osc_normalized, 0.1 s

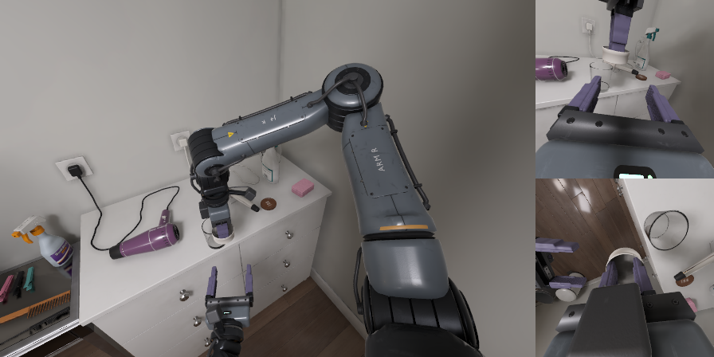R 425 -439 1005, 0 0 -100, 57 -82 0, 31. L 361 -350 963, 34 -94 0, -94 -34 0, 80. Head -74 37. Camera 184 -83 1508, 22 -76 -61, -96 -28 0

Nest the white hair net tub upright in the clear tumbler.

[0.103, -0.084, -0.018, 0.001, 0.001, 0.007, 0.27, -0.014, 0.036, -0.001, 0.000, 0.000, 0.000, -0.69, 0.000, 0.000]
